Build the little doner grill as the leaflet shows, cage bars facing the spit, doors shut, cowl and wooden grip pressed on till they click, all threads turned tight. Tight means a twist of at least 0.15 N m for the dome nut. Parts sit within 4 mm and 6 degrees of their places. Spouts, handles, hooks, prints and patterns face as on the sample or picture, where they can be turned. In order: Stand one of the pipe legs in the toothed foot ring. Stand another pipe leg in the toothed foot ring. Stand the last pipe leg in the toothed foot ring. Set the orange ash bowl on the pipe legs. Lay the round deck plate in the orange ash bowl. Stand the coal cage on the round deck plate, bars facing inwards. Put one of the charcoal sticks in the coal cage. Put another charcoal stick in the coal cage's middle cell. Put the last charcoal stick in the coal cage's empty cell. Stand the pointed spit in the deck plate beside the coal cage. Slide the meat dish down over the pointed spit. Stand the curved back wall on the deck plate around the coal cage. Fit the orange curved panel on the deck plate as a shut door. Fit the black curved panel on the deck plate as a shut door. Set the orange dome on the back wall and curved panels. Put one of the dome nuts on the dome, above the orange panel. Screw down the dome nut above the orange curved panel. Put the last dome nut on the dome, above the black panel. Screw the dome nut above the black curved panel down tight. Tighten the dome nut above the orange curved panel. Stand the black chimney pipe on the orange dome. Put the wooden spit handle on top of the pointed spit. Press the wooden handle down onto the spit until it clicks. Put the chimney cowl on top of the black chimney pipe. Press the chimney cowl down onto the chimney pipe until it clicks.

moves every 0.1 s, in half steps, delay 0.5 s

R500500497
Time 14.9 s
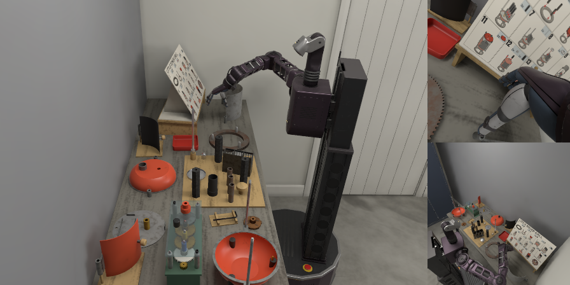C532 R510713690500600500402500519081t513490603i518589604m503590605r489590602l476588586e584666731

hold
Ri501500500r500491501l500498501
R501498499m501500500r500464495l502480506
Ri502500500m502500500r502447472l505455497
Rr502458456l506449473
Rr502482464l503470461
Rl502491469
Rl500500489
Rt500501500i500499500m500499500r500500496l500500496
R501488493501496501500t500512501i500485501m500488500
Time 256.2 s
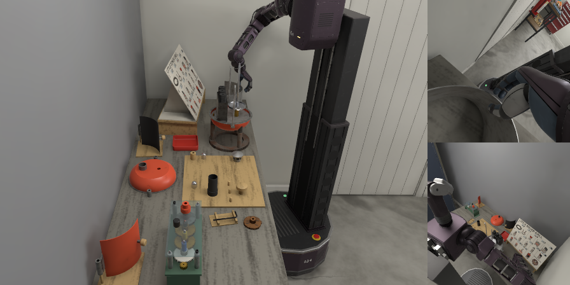C532 R546709731477597498597523507019t513523604i517555605m503555605r490556602l477557592e569615757

Rt500503500i500496500m500496500r500494500l500494500
hold
Rt500503500i500496500m500496500r500494500l500494500
Rt500503500i500496500m500496500r500494500l500494500
Ri500496500m500496500r500494500l500494500
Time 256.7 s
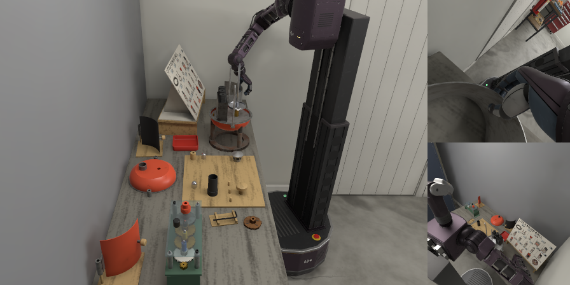C532 R546713731477597498597523507019t513523604i517555605m503555605r490556602l477557592e569619756

Rt500503500i500496500m500495500r500494500l500494499
Rt500503500i500495500m500495500
Rt500503500i500495500m500495500r500497499
Rt500503500i500497500m500496500
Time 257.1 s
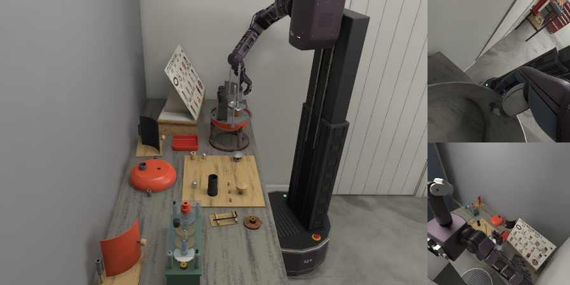C532 R546713731477597498597523507012t513526604i517551605m503551605r490550603l477551592e569619756

Rt500503501i500501500m500500499
Rm500501500
Rt501515494i499489496m500495498r500496500l501496500
R500500497501500499500t504529483i499479490m501489495
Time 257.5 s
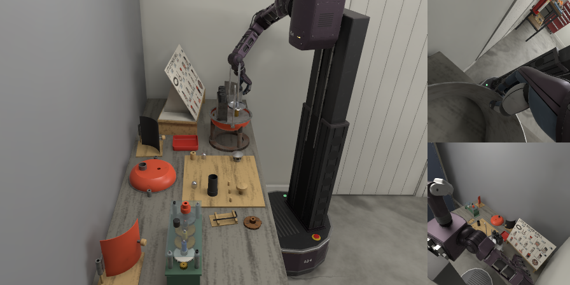C532 R546713731477597498597523507003t513530604i517546606m503545605r489543603l476544591e569619756

Rt506538472i498473485m501485492r501494497
Rt506537473i499475486m501487493r502493496
Rt506538473i498475486
hold
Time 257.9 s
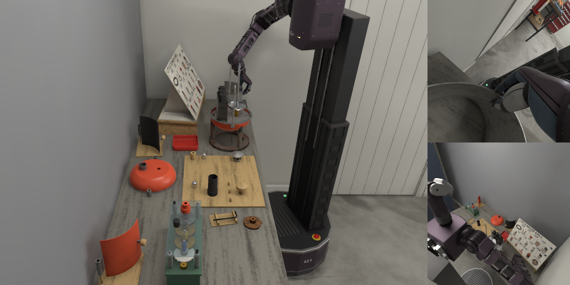C532 R546713731477597498597523507001t513532605i517546606m503545605r489542602l476544591e570619756

R501498499r501495497
hold
hold
hold
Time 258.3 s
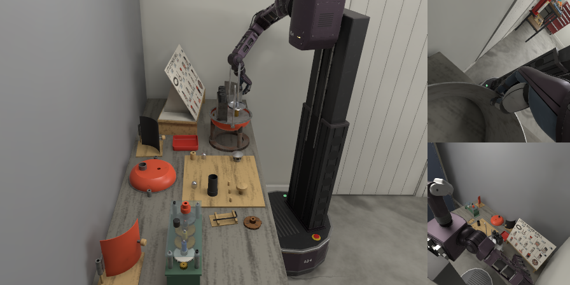C532 R546713731478598498597522507000t514534604i517543605m503542605r489540602l477540591e569619755

hold
hold
hold
R503488500t505538473r501497499
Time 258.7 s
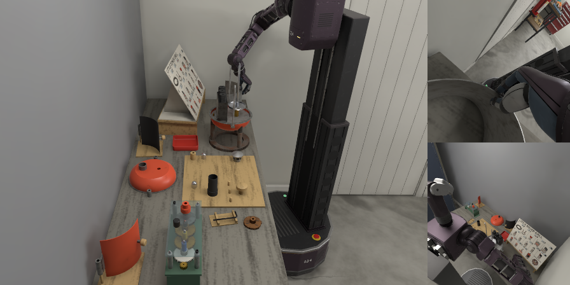C532 R546713731478598499597522507000t514534604i518543606m503541605r490538601l477540591e569619755

R503478500
R501470499
R499466496
R500464497t504538473i497474485
R500472497
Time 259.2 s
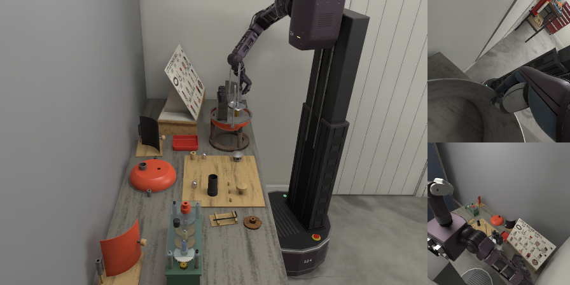C532 R546713731478598499597522507000t514534604i518543606m503541605r490538601l477540591e569619755

R500484497
hold
hold
R501494499500500503500
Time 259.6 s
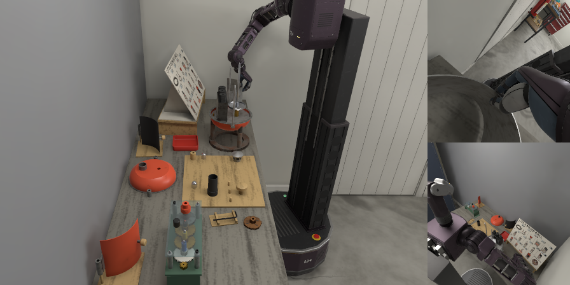C532 R546708731479598499597521507000t515534604i518544606m503541605r490537601l477540591e569615757

hold
R500494497500502503500t503538473i497473484
R500490497501506504500
R499484496501512504500
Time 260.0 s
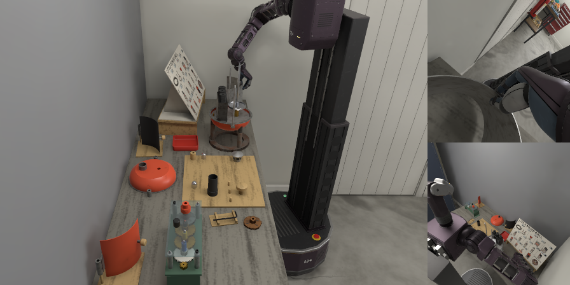C532 R546705731479598498597521507000t515534604i518544606m503541605r490537601l477540591e568612758

R497480494500516503500
R494472492500520503500
R493464490501526501500
R487452484501530501500
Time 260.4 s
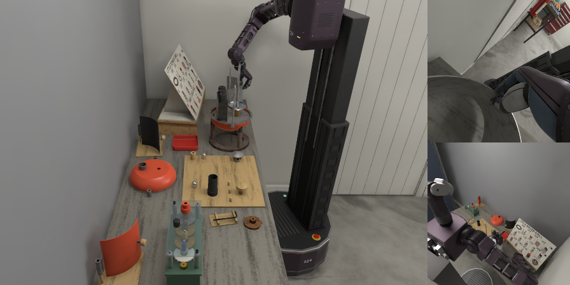C532 R546705731478598498597522506000t515534604i518544606m503541605r490537601l477540591e568612758

R482442482500534503500
R477434477500536503500
R473426476501538501500t502538473r500499500
R470422473501538501500
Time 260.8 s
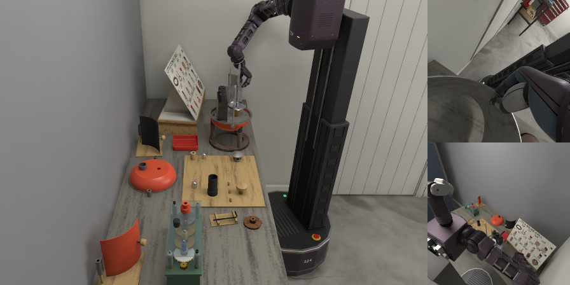C532 R545701730477597501597523494000t515534604i518544606m502541605r490537601l477540591e567609759

R467418470500538503500
R466414469500540503500
R465412468501540501500
R463410466501540501500
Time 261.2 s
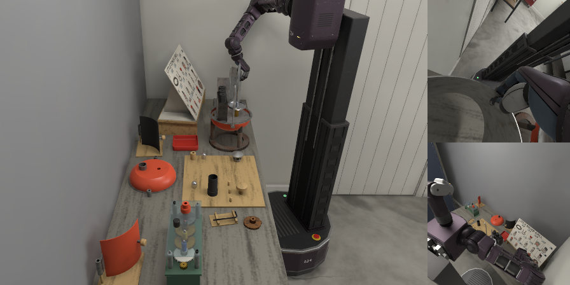C532 R541690727478597507593523471000t515534604i518544606m502541605r490537601l477540591e565600761

R463410466501538501500
R460406466501538501500
R459406465501538501500
R457404463501538501500t501538473m502488493r501498499
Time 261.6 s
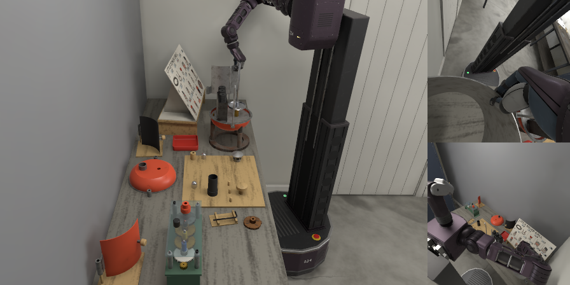C532 R534674722481597513581523446000t514534604i518544606m502541605r490537601l477540591e560587761

R459402465501538501500
R457400463501540501500e494464489
R457400463501540501500e490452482
R457400463501538501500e486442475
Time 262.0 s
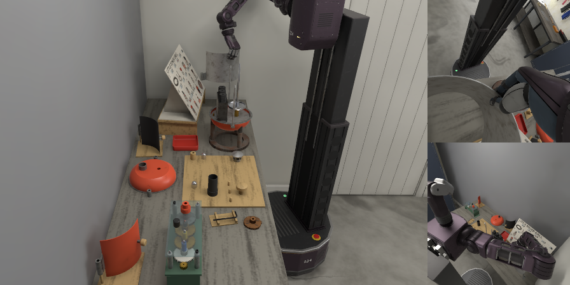C532 R526656716485597517564523427000t514534604i518544606m502541605r490537601l477540591e558574760

R457400463503538500500
R459402462503536500500
R460406463501536501500
R462412468501534501500
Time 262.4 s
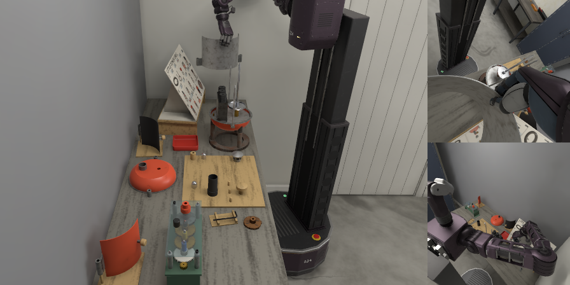C532 R518636709491597521541523412000t514534604i518544606m503542605r490537601l477540591e558568758

R469422472501530501500
R473432476503524500500
R480444480503520500500
R484456484503516500500e496470476
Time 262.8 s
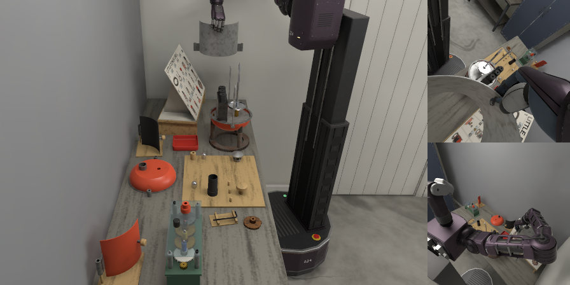C532 R509617702497597523517523404000t514534604i518544606m503542605r490537601l477540591e555556753

R490466487501512501500e497476480
R494478492e499484487
Rt500537473m501488493r500499499
R503494497
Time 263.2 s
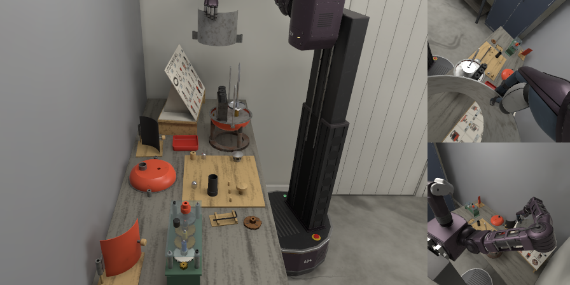C532 R502603697501597523498523403000t514534604i518544606m503542605r490537601l477540591e554546746

hold
R506494497504502499500
hold
hold
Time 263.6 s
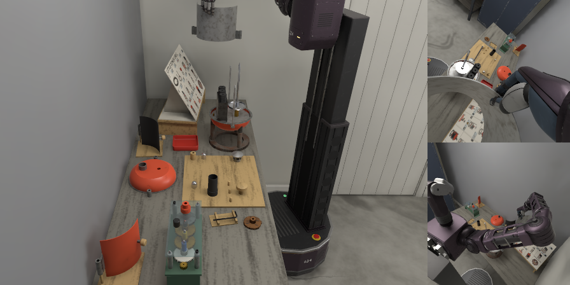C532 R500598695502597523491523403000t514534604i518544606m503542605r490537601l477540591e553541743

hold
hold
hold
hold
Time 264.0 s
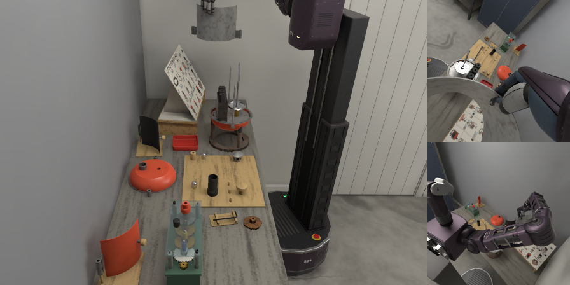C532 R500598695503597523490523403000t514534604i518544606m504542605r490538601l477540591e553541743

R504496496
hold
hold
hold
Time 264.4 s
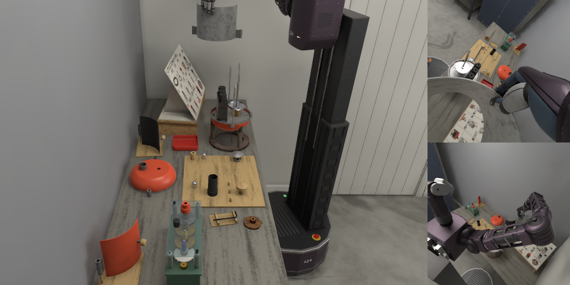C532 R500598695503597523490524403000t514534604i518544606m504542605r490538601l477540591e553541742

B501502500
B503506498
R504494496 B506513496
B510520494
Rt499537474 B513527493
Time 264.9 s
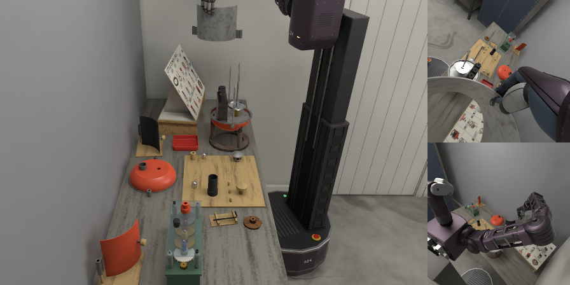C532 R500598695503597523490524403000t514534604i518544606m504542605r490538601l477540591e553541742

B516533491
B519540489
B522545487
B525550486
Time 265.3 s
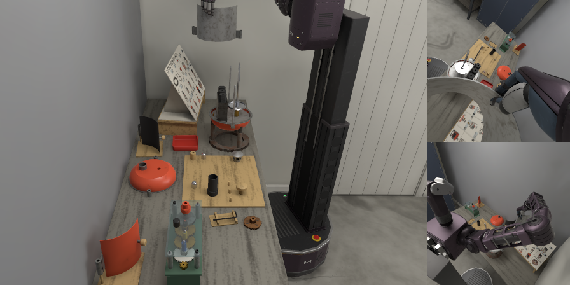C532 R500598694503597523490523403000t514534604i518544606m504542605r490538601l477540591e554541740

B527554485
B529558484
B531561483
B532564482
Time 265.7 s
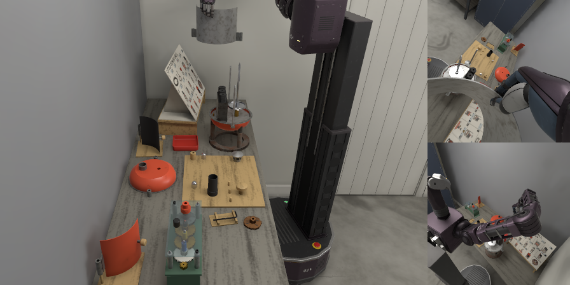C532 R499598681504597523487524404000t514534604i518544606m504542605r490538601l477540591e554540727

B533567481
B533568481
B534568481
B533566482
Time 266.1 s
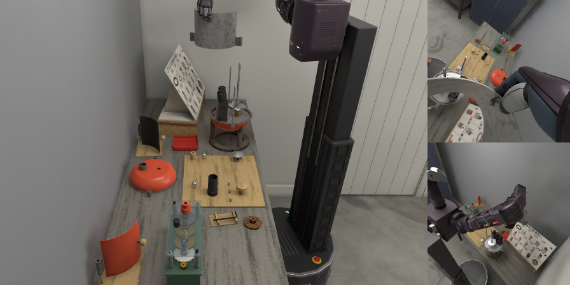C532 R497598662505597523483524404000t514534604i518544606m504542605r490538601l477540591e553541705

B533566481
B532564482
B531561483
B529557484
